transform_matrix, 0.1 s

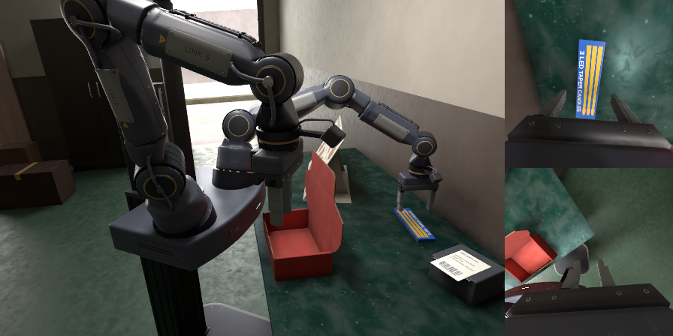R 379 -268 349, 0 0 -100, 0 -100 0, 30. L 620 363 73, 0 0 -100, -92 -39 0, 85. Base. Camera 549 -711 622, -41 83 -37, 90 42 -6
right matrix: 1.000 0.001 -0.002 0.379 0.001 -1.000 -0.001 -0.268 -0.002 0.001 -1.000 0.349; gripper: 0.030
left matrix: 0.395 -0.919 0.001 0.620 -0.919 -0.395 0.001 0.363 0.000 -0.001 -1.000 0.073; gripper: 0.085
base: 0.000 0.000 0.000

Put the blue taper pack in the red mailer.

right matrix: 1.000 0.001 -0.002 0.379 0.001 -1.000 0.000 -0.268 -0.002 0.000 -1.000 0.349
left matrix: 0.396 -0.918 0.001 0.619 -0.918 -0.396 0.001 0.368 -0.001 -0.001 -1.000 0.040
